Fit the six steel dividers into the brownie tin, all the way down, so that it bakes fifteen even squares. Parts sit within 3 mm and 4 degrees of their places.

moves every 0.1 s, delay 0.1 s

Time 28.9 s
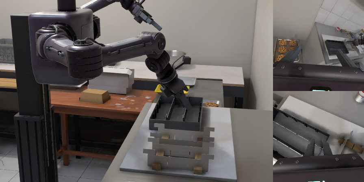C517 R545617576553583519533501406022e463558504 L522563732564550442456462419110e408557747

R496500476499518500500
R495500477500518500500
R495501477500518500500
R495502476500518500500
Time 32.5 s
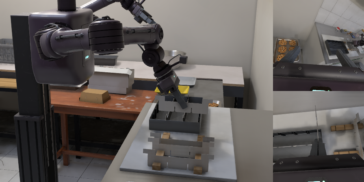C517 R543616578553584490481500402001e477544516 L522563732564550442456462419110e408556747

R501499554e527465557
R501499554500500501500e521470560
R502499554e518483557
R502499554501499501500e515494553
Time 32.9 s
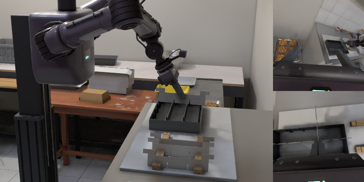C517 R544616603552585489480499402001e490529542 L522563732565550442456462418110e408556747

R501500554e509493555
R501501551501500501500e505496554
R501503543e505504545
R501506533
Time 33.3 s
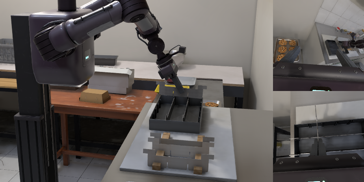C517 R546617626550586490481500402001e494526566 L522563732565550442456462419110e408557747

R500509518
R499510505
R499506499
hold
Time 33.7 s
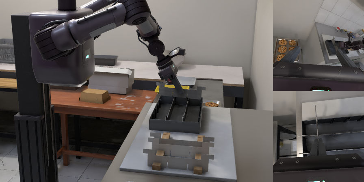C517 R546621633550586490481500402001e496529575 L522563732565550442456462419110e408556747

hold
hold
hold
R499501499
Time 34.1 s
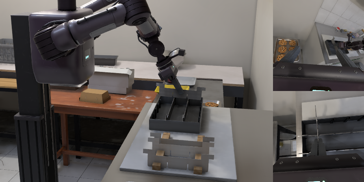C517 R546621633550586490481500402001e496530575 L522563732565550442456462419110e408556747

R499503498500500501500
R499505498
R500505499
R500503499
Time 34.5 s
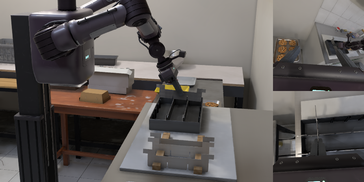C517 R546623633549586490481500402001e496531575 L522563732565550442456462419110e408556747

R501502499
R500502499
R499502499500500499500
R498502499499500498500
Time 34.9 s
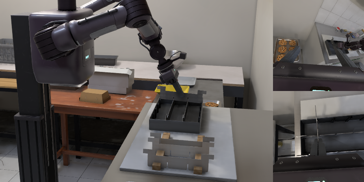C517 R547625633550586490481500402001e496532576 L522563732565550442456462419110e408556747

R498503499499500497500
R498504499500500497500
R498504499500500498500
R498504499500500498500
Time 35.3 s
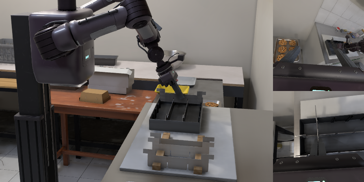C517 R547627633553584489481500402001e497532577 L522563732565550442456462419110e408556747

R498505499
R499505500
R499504500
R499504499
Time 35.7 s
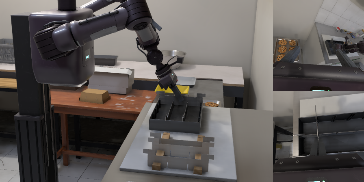C517 R547629633554583489481500402001e497534578 L522563732565550442456462419110e408556747

R498505499
R498505499
R499504499
R499504499
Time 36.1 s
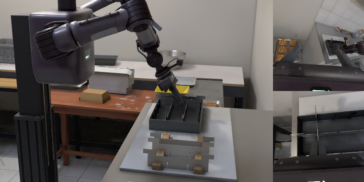C517 R546632633554584489481500402001e497535578 L522563732565550442456462419110e408556747

R499504499
R499504499
R499504499500500500521
R498501499
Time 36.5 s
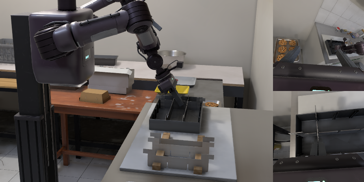C517 R547634633554583489481500402001e498537578 L522563732565550442456462419110e408556747

R498499499
hold
hold
hold
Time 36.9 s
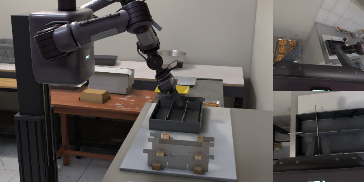C517 R546634633554584489481500402022e498537578 L522563732565550442456462419110e408556747

hold
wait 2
R499493499
R499485499
R499474497
